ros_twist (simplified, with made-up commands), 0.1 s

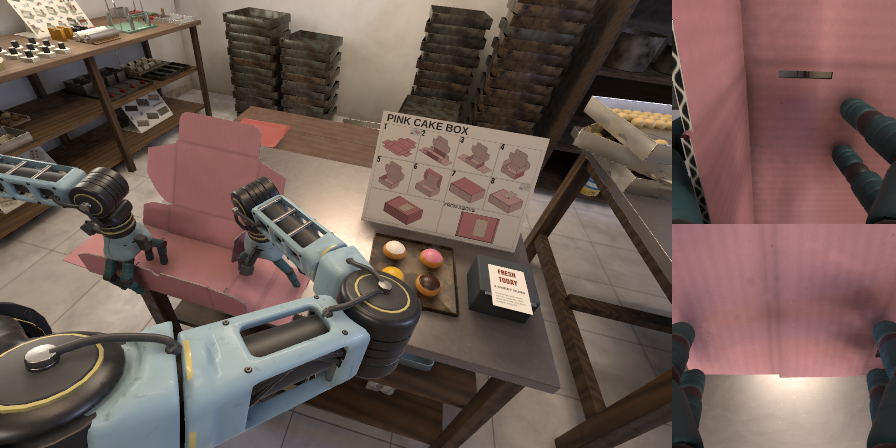R 488 -192 877, 17 0 -99, 3 100 1, 112, tips 18 -66 131, 19 66 131, -19 69 130, -19 -66 131. L 397 71 865, 3 -1 -100, 100 1 3, 66, tips 19 44 130, 19 -39 131, -19 -39 131, -19 43 131. Base. Camera 44 -417 1447, 74 14 -66, 26 -96 8

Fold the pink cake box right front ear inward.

right_twist: {linear: {x: 0.000, y: 0.000, z: 0.000}, angular: {x: 0.00, y: 0.00, z: 0.00}}
right_gripper: {position: 0.112}
right_thumb: {thumb_x: 0.000, thumb_y: 0.000, thumb_z: 0.000}
right_index: {index_x: 0.000, index_y: 0.000, index_z: 0.000}
right_middle: {middle_x: 0.000, middle_y: -0.010, middle_z: 0.000}
right_ring: {ring_x: 0.000, ring_y: 0.000, ring_z: 0.000}
left_twist: {linear: {x: 0.000, y: -0.003, z: 0.000}, angular: {x: 0.00, y: 0.00, z: 0.00}}
left_gripper: {position: 0.051}
left_thumb: {thumb_x: 0.000, thumb_y: 0.000, thumb_z: 0.000}
left_index: {index_x: 0.000, index_y: 0.000, index_z: 0.000}
left_middle: {middle_x: 0.000, middle_y: 0.000, middle_z: 0.000}
left_ring: {ring_x: 0.000, ring_y: 0.000, ring_z: 0.000}
cmd_vel: {linear: {x: 0.000, y: 0.000}, angular: {z: 0.00}}
